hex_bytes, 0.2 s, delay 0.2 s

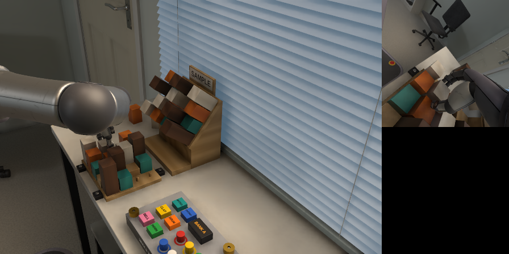R -244 586 888, 0 100 0, -53 0 85, 43, tips 12 11 105, 20 67 106, 5 67 106, -8 34 53. Base. Camera 1390, 0 51 86, 100 0 0

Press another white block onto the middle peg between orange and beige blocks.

8067F87ED80080080092980C8448008007C48008017C4801800800800800800800
